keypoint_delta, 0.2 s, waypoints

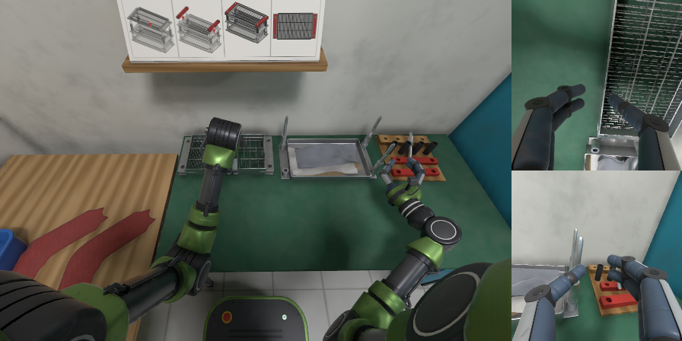R 461 580 431, 27 -3 96, 92 -28 -26, 31, tips 0 -24 145, 12 23 146, -12 23 147. L -79 637 469, 0 100 0, 0 0 100, 33, tips 0 26 146, 12 -24 146, -12 -25 147. Base. Head 0 55. Camera 1518, 0 82 57, 100 0 0

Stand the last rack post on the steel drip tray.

R538492502499507500484491506t500500500i500500500m500500500 L499500499501500506501501497t500501500i500500500m500500500 B500500500
